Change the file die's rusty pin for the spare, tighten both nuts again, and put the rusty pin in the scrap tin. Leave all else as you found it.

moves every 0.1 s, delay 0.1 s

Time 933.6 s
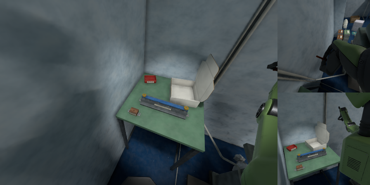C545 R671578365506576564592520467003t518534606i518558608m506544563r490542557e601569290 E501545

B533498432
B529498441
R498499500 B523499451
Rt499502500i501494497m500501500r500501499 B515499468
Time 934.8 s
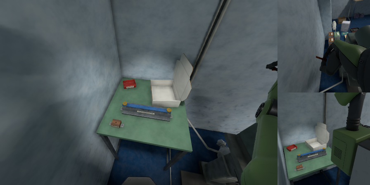C545 R670578366506576565592520468004t517533607i519557607m506545563r490543556e601569291 E501545

B500499564
R498499501 B500500570
R498499500500500500500 B500499575
B500499580
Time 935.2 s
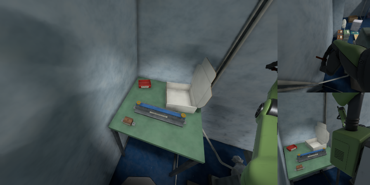C545 R670578366506576565592520468004t517533607i519557607m506545563r490543556e601569291 E501545

B500499584
R499499501 B500499586
R499499501 B500499587
B500499587
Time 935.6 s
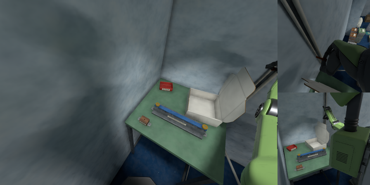C545 R669578366506576565592521468003t517533607i519557607m506545563r490543556e601569291 E501545

B501499587
B501499585
Ri501496498 B501499581
B500499576
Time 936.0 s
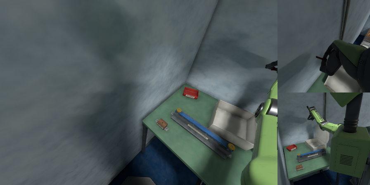C545 R669578366506576565592521468003t517533607i519557607m506545563r490543556e601569291 E501545

R500499499 B500499571
B500499565
B500499558
B501499550
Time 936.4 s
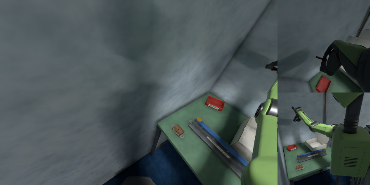C545 R670578366506576565592520468003t517533607i519557607m506545563r490543556e601569291 E501545

R501499499 B501499542
B501499533
B500499524
R501500499 B500499514
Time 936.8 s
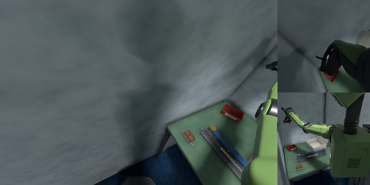C545 R670578366506576565592520468003t517533607i519557607m506545563r490543556e601569290 E501545

R502500498
hold
hold
hold
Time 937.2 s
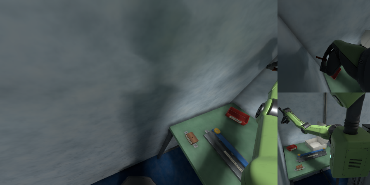C545 R670578365506576565592520467003t517533607i519557607m506545563r490543556e601569290 E501545

Rt501505497
hold
hold
R500501500 B500500500
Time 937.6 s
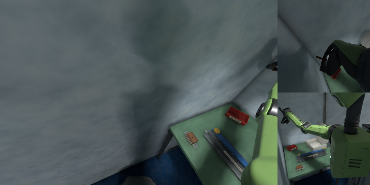C545 R670578366506576565592520467003t518533606i519558607m506545563r490543556e601569290 E501545

R500504500e500504500
R499510500e500511500
R499516500e500518500
R500522500e500522500
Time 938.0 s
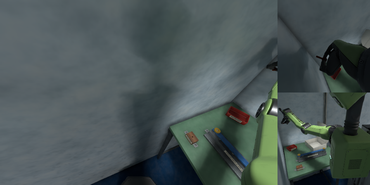C545 R670578366506576565592520468003t518533606i519558607m506545563r490543556e601569291 E501545

R500527500e500525499
R500530499e500527499
R499528499e500526499
R499526499e500525500
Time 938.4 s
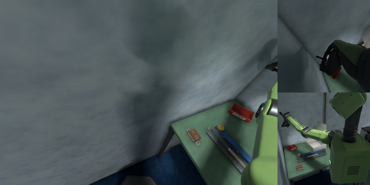C545 R670579366506576564592520467003t518533606i519558607m506545563r490543556e601569290 E501545

R499523499e500524500
R500522499e500523500
R500523500e500523500
R500525500e500524500
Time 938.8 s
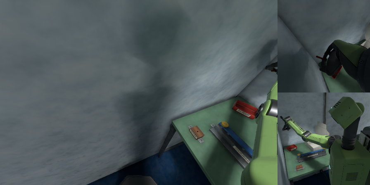C545 R670579366506576564592520467003t518533606i519558607m506545563r490543556e601569290 E501545

R499525500e500525500
R499523499e500524500
R499523499e500524500
R499524499e500524500
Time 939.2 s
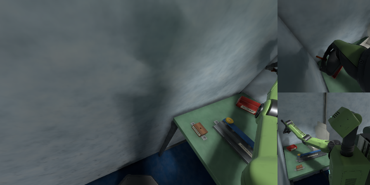C545 R670580366506576564592520467003t518533606i519558607m506545563r490543556e601569290 E501545

R500522499e500523500
R500518499e500521500
R500512499e500514499
R499505500
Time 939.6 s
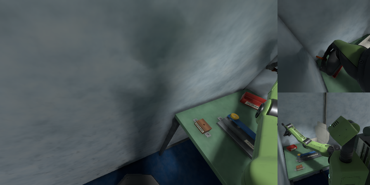C545 R670578365506576565592520467003t518533606i519558607m506545563r490543556e601569290 E501545

hold
hold
hold
R500501500
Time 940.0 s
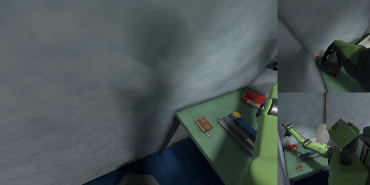C545 R670578366506576565592520468003t518533606i519558607m506545563r490543556e601569291 E501545

E499500
E486497
E459493
E425486
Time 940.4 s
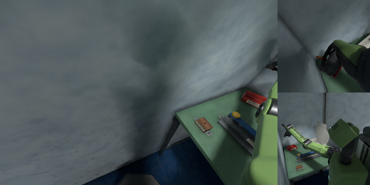C545 R669578367505576565593520468003t518533606i519558607m506545563r490543556e600569291 E500545

E392480
E367475
E355473
E358474
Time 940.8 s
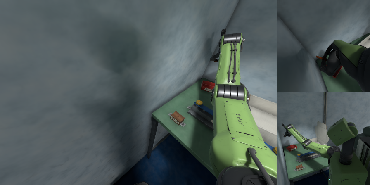C541 R593580428477576561597520511003t518533606i519558607m506545563r490543556e564570330 E475540

E375477
E404483
E440489
hold
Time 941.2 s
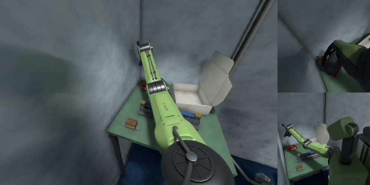C536 R493581450452576544582520554003t518533606i519558607m506545563r490543556e511572350 E448535

hold
hold
hold
Ri500496499
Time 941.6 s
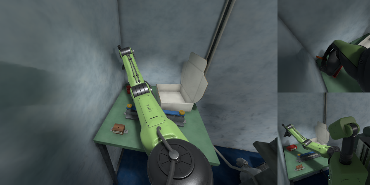C534 R470582449448576538576520562003t518533606i519558607m506545563r490543556e499572351 E442534

hold
R500501500
R502506500500499498500
R504512501499498496500
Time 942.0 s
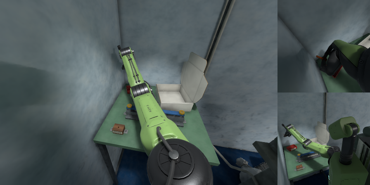C534 R470582449448576538575520562003t518534606i518558608m506545563r490543556e499573351 E442534

R507520503499497494500
R509527504499497493500
R511536504498496491500
R512542504498495490500
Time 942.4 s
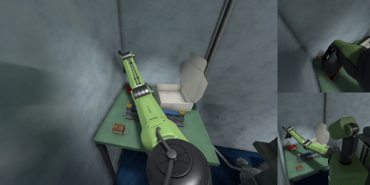C534 R473591450453581535574515565003t518534606i518558608m506545563r490543556e500575350 E442534

R512544503498495490500
R512543502498495491500
R511539501498496492500
R508533500499497494500
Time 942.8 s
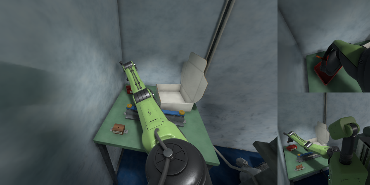C534 R478609451463588529571507570003t518534606i518558608m506545563r490543556e502580350 E442534

R504525500500497496500
R501518500500498497500t500503499i501495497
R500510499
hold
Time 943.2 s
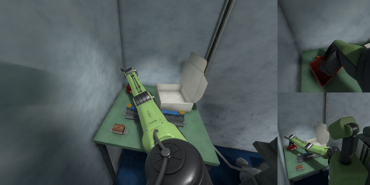C534 R480619451467590527569504572003t518534606i518558608m506545563r490543556e502584349 E442534

hold
R500499500
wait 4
R500499500
hold
hold
hold
R500506500500499499500
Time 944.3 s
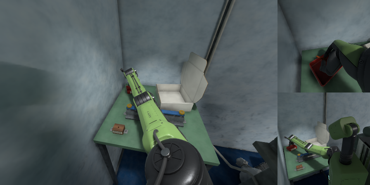C534 R480619451467590527569503572003t518534606i518558608m506545563r490543556e503584349 E442534

R500514499499498498500
R499523499499497498500
R499526499
R500523499500498499500
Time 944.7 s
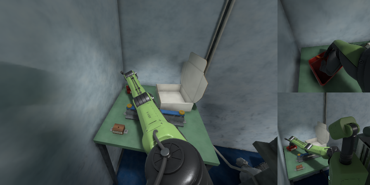C534 R480626451468591526567503574003t518534606i518558608m506545563r490543556e502585348 E442534

R500517499
R500508499
hold
hold
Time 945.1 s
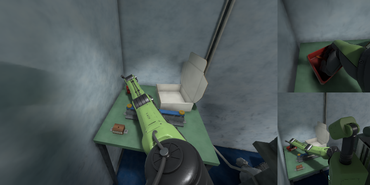C534 R480632450468591525566502575003t518534606i518558608m506545563r490543556e501587348 E442534

Rt500502499i501496498
Rt500501499i500499499
Rt500499500i500501500
Rt500498500i500502500
Rt500496500i500503500
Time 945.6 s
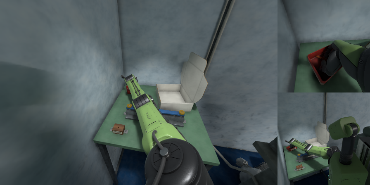C534 R480632450468591525566502575004t518533606i518560608m506545563r490543556e502587348 E442534

R500500500t500495501i500504499
Rt500496500i499506499m500499505r500498504
Ri499504500m500498507r500497506
R500498500m500498508r500498507
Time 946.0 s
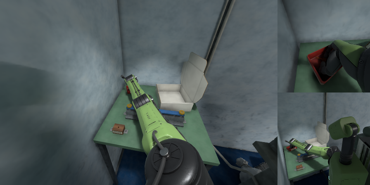C534 R480632450468591525566502575011t518528607i518564607m506545564r490543556e502587348 E442534

R500492500m500500506r500499506
R500484500500501500500m500500504r500500504
R500473500500502501500
R500465498500503500500r500500501
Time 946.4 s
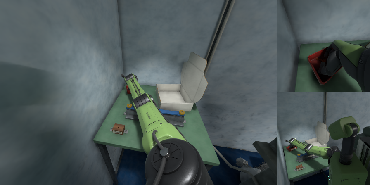C534 R481629450468591525566502575012t518527606i517566608m506543573r490540565e502586348 E442534

R503458491501502497500r500500501
R506455483502501493500
R507455474502501491500
R505459468502500491500
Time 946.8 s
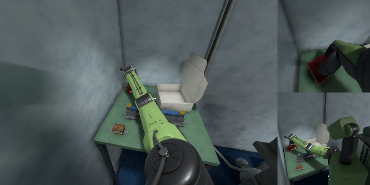C534 R482613447472592528569498573012t518527606i517566608m506543573r490540566e506587348 E442534

R503466466502500491500m500500501
R502475468501499492500
R501483474501499494500
R500489481500500496500
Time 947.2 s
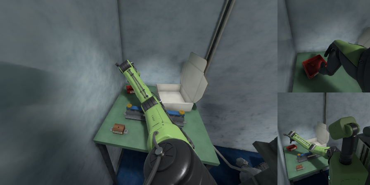C534 R484599435484594531568488573012t518527606i517566608m506543574r490540566e513591347 E442534

R500494489500500498500
hold
hold
hold
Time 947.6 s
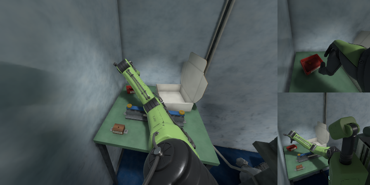C534 R484596429487594532567485573012t518527606i517566608m506543574r490540566e516592347 E442534

hold
hold
hold
hold
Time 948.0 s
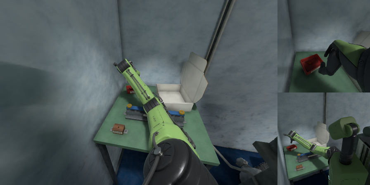C534 R484596429487594531567485573012t518527606i517566608m506543574r490540566e515592347 E442534

hold
hold
hold
hold
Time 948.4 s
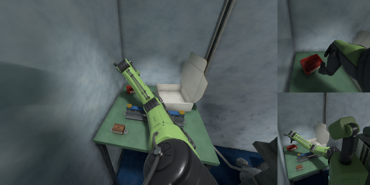C534 R484596429487594531567485573012t518527606i517566608m506543574r490540566e515592347 E442534

done
